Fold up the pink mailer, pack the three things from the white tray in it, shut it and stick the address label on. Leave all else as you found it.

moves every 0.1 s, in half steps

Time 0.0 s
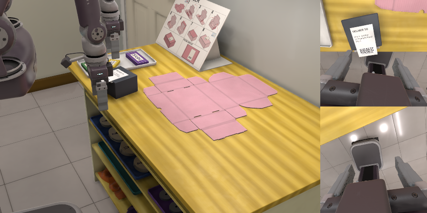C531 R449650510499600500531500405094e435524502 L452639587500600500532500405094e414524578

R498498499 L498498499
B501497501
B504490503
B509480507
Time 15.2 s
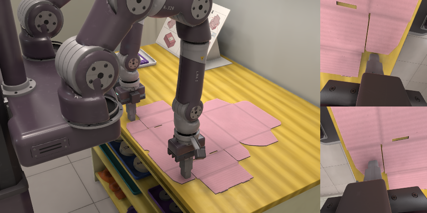C531 R514685462500600500587500550000e512558460 L471685541500600500413500450000e475559543

L509502486
hold
L504500493
L504494493
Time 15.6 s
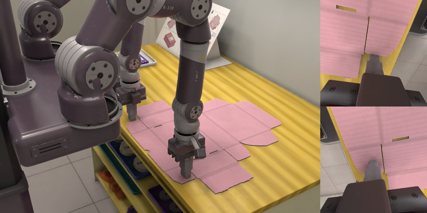C531 R515685462500600500587500550000e512558460 L471685540500600501413500450000e476559541

L504486493
L502480492
L502476492
L505476491
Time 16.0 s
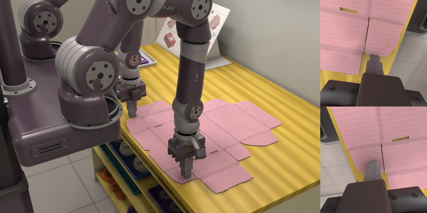C531 R515685462500600500587500550000e512558460 L471681540500600501413500450000e475555540

L504478493
L504486495
hold
hold
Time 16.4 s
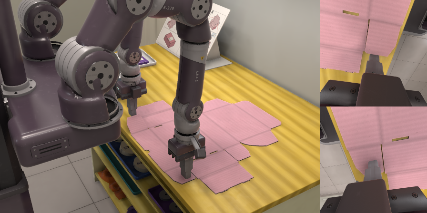C531 R515685462500600500587500550000e512558460 L472679539500600500413500450000e475552539

hold
L504496495
L507492492
L511484485502502492500
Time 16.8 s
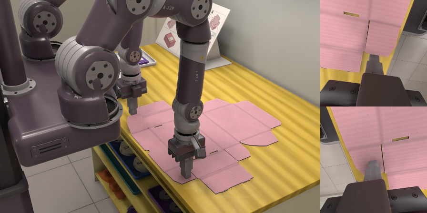C531 R515685462500600500587500550000e512558460 L472678538501600501413501450000e475551539

L513474479505502483500
L515472473506500475500
L518474470505500472500
L520480464501500471500
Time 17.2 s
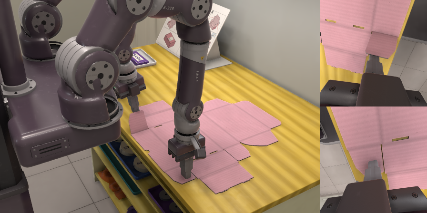C531 R515685462500600500587500550000e512558460 L476672532519598505415519451000e474547533

L524486459499500470500
L525494455497502478500
L525504454496502486500
L525514455
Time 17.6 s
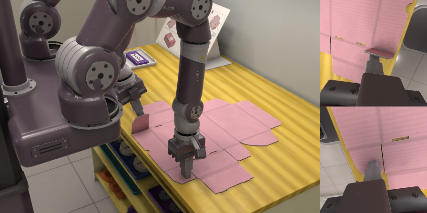C531 R515685462500600500587500550000e512558460 L481672523533594503418530451000e476549526

L523522461
L519528466
L515532471
L511532478
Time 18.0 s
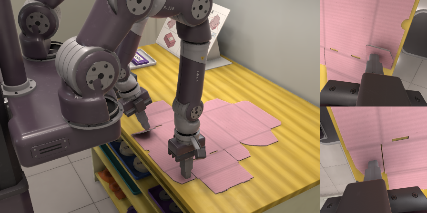C531 R515685462500600500587500550000e512558460 L485679516533594503418530451000e481556516

L509530484
L505522491
R500510500 L501506498500500500500
R502488501 L488470517504498506500
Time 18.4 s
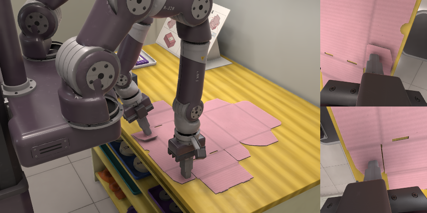C531 R515685462500600500587500550000e512558460 L486681515532595504418530451000e482560513

R509464505 L480438538509498511500
R534460519 L479440554508500513500
R558472535 L485460567508498513500
R579486548 L508482574506498513500
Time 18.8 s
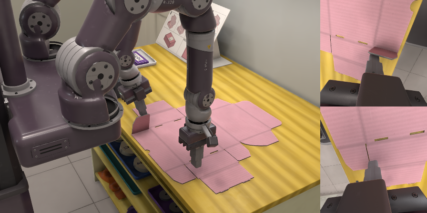C531 R524678467500600500587500550000e512552460 L483671527524597510416525452000e477547521

R589496551 L533496575502498513500
R592500553 L553506578496500513500
R590498552 L563512579492500512500
R589498551 L565514580494500513500
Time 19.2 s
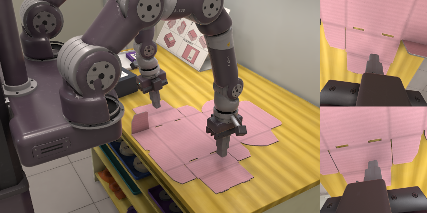C531 R545678479500600500587501550000e518557462 L495673544514599506414515451000e476547534

R587498551 L564514581495500515500
R568508538 L567514580493500515500
R541516524 L565514578494500513500
R517512512 L553512565497500510500
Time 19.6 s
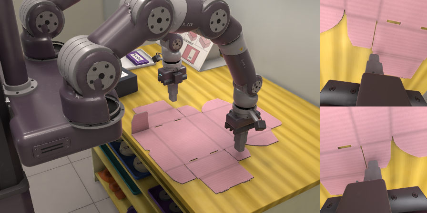C531 R558680487500600500587501550000e522566464 L510676562502600501413503451000e479556543

R503502503 L539508548498500508500
L521504526
hold
hold
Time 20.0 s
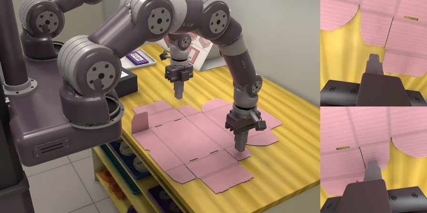C531 R558681487500600500587500550000e523567464 L514677567500600500413500451000e480563546

hold
R501508498 L501518498
R503516499 L503536497
R503522499 L503536497
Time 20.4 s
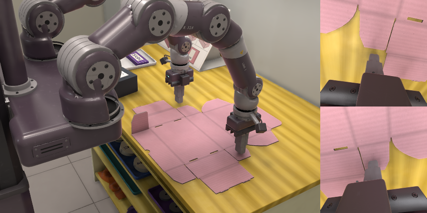C531 R559682487500600500587500550000e523569464 L514682567500600500413500451000e481566546

R499524497 L501528496
R498518499 L499518496
R496512499 L502508494
L504504489
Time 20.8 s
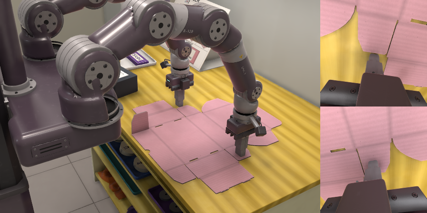C531 R559685487501600500587499550000e524572465 L515686566500600500413500451000e482570546

R497514497 L507504485
L506504487
L504502489
L503496490
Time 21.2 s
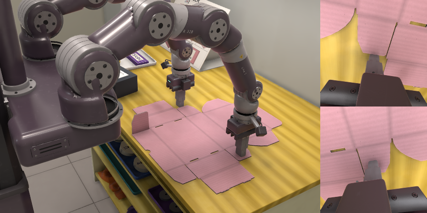C531 R559685486501600500587499550000e524572464 L515686565500600501413500450000e482570545

L502488492
L502480492
L503476490
L505476491
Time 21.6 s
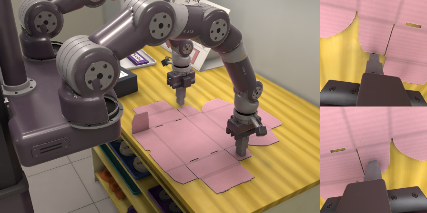C531 R559685487501600500587499550000e524572464 L516682564500600501413500451000e482567544

L502478492
L501486496
L500494500
hold
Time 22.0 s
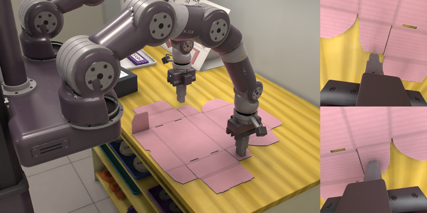C531 R559685487501600500587499550000e524572464 L516679564500600500413500451000e482565544

hold
R491490508
R487470521
R476468549
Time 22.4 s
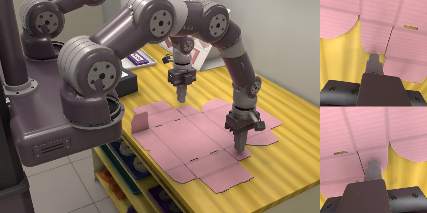C531 R558682490500600500587500550000e522569466 L516680564500600500413500451000e482565544

R458482573
R449492587 L494498506
R450498583 L491500514500498500500
R467508557 L493510515
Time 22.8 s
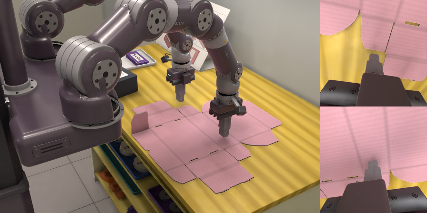C531 R548681508501600499587500550000e515570476 L515680566500600500413500450000e481565545

R484518524 L495520509
R494524504 L497526501
R498524499502500501500 L499526496
R499518497 L499518496
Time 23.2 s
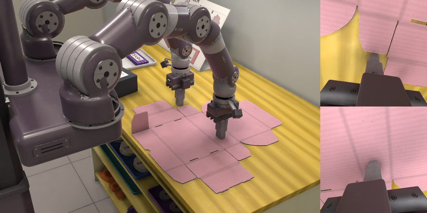C531 R547685510500600500587500550000e514575478 L515685566500600500413500450000e482570546

R499514497 L502508494
L505504491
L507504485
L506504487
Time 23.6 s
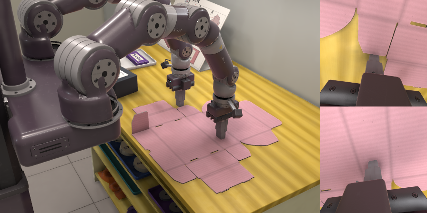C531 R547685510501600500587500550000e514576478 L515686566500600501414500450000e482571545

L506502489
L505496491
L503488490
L503478490
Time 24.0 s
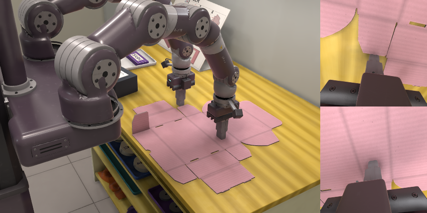C531 R547685510501600500587500550000e514575478 L516684565500600501414500450000e482570545

L503476490
L506476489
L506478489
L505486491
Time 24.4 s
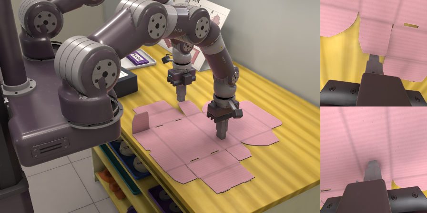C531 R547685510501600500587500550000e514575478 L516679564500600501413500450000e482565544

hold
hold
L504498493
L507494490
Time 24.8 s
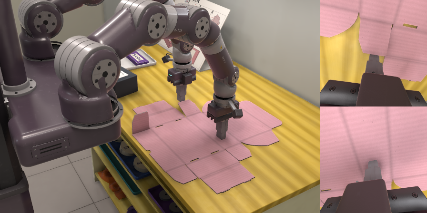C531 R547685510501600500587500550000e514575478 L516679564500600501414500450000e482565543

L510484482500500494500
L514474475502500488500
L516472469504500487500
L517474468503500484500
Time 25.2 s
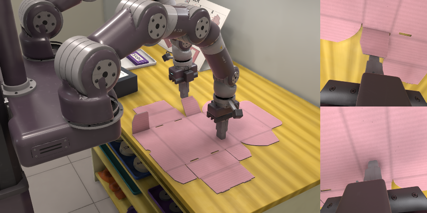C531 R547685510501600500587500550000e514576478 L520673559508600503414509450000e482559540

L518480464501500484500
L521484461501500484500
L524494457504500489500
L525504454506500496500
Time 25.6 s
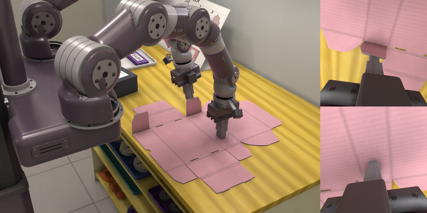C531 R547685510501600500587500550000e514576478 L524671551518598505415518450000e482554534

L525514455503500499500
L524520459499500497500
L519526466
L515532471
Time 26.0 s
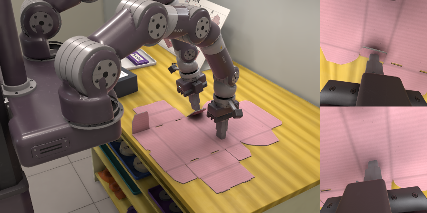C531 R547685510500600500587500550000e514575478 L529676542519598506416520450000e486558528

L512534476
L507530483498500499500
L505522491
L500506500
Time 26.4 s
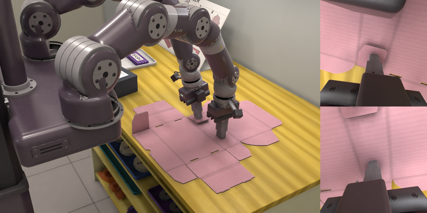C531 R547685510500600500587500550000e514575478 L531682539519598505416519450000e488565526

L488468519501502498500
L473436540503502497500
L455440549505500497500
R495512496 L439464548504500499500
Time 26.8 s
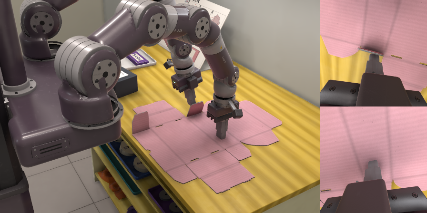C531 R547685510501600500587499550000e514576478 L525673546521597507416522451000e483555530

R493492496 L425488545503500503500
R485472495 L411504547501498509500
R459468491 L403512553498498514500
R426480481 L398516558495500517500
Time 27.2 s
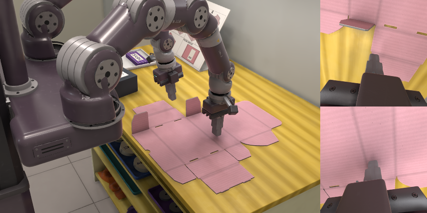C531 R541681509500600500587500550000e512569478 L505673558514599507415516450000e477550539

R409492475 L395520561491500520500
R407496477 L400520563492500518500
R420498481 L416518553493500517500
R440500485 L435512538494500513500
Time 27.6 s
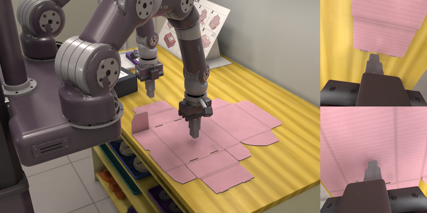C531 R524680505501600500587499550000e504561479 L487677569503600501413503450000e469553553

R468500490 L462506521
R489500494
hold
hold
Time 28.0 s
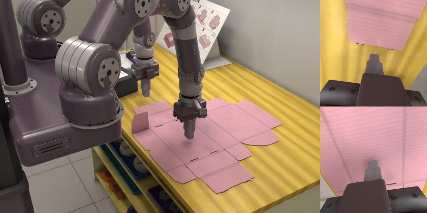C531 R520680504500600500587500550000e502560480 L483678572500600500413500450000e467554556

R501498498 L500498500500500500500
hold
L499500497
R501498496
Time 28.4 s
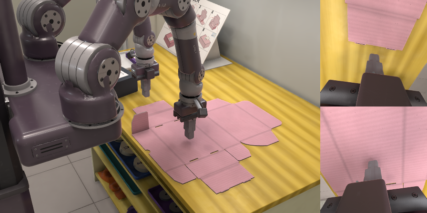C531 R520680504500600500587500550000e502559480 L483678572500600500413500450000e467554556

L499498497
hold
hold
R498510499 L499514497
R498520499 L497530495
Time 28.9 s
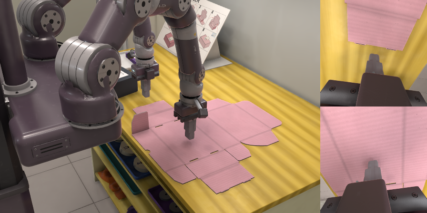C531 R520681504500600500587500550000e502560480 L482679572500600500413500450000e467555556

R498524499 L497534495
R499524497 L501528496
R499520497 L499518496
R499516497 L502508494
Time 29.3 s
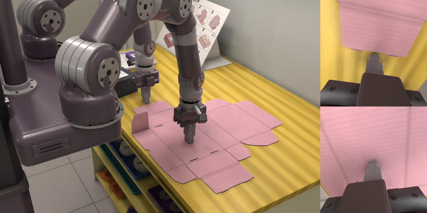C531 R520685504500600500587500550000e503564481 L482685571500600500413500450000e468561557

L506502489
R499518497 L509502484
L508502488
L505500491
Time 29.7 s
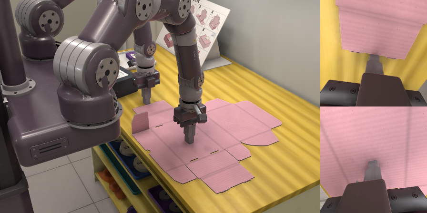C531 R520685504501600500587500550000e503564481 L483685570500600500413500450000e469561556

L502494492
L502486492
L503478490
L505474491
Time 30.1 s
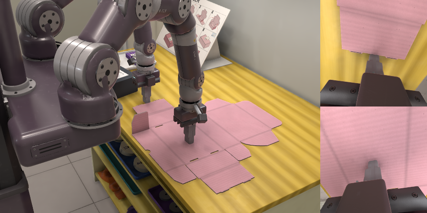C531 R520685504500600500587500550000e503564481 L483683570500600501413501450000e469559555

L506474489
L506474489
L506476487
L509478484
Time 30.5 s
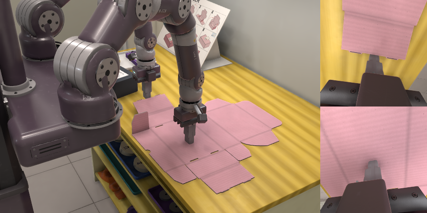C531 R520685504501600500587500550000e503564481 L484678569500600501413500450000e468554553

L513480479
L515482473
L516486469
L515492473
